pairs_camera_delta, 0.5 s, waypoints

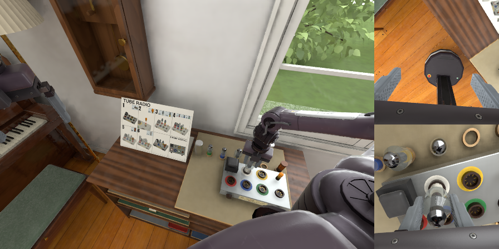R 300 181 744, 0 70 72, 90 31 -31, 40. L -332 2 344, 0 70 72, 88 -34 33, 110. Base. Head -29 46. Camera 798, 0 -70 -72

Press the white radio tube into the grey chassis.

R: position x=-1 y=+12 z=+10 rotation rx=+0.2 ry=+0.0 rz=+0.0 grip=-14 | L: position x=-1 y=+1 z=-1 rotation rx=+0.1 ry=+0.0 rz=+0.0 | base forward=+0 left=+0 turn_left=+0.0 | head pan=+0.1 tilt=+0.0
